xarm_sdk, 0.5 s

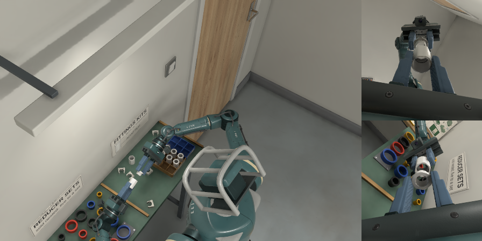R 440 -48 227, 0 94 -34, 44 31 84, 30. L 443 31 199, -1 -94 34, 18 34 93, 29. Base. Camera -111 683 1764, 29 -55 -78, -83 -55 8
right.set_servo_cartesian([440.2, -48.2, 227.0, 112.2, -24.7, 170.4])
right.set_gripper_position(233)
left.set_servo_cartesian([442.9, 31.3, 199.3, 69.7, 9.4, -3.8])
left.set_gripper_position(223)
base.move(0.0, 0.0, 0.0)

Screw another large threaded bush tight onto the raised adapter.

right.set_servo_cartesian([440.5, -31.6, 222.2, 112.2, -24.7, 170.4])
right.set_gripper_position(194)
left.set_servo_cartesian([443.0, 31.4, 199.4, 69.7, 9.4, -3.8])
left.set_gripper_position(186)
base.move(-0.2, -0.1, 0.0)
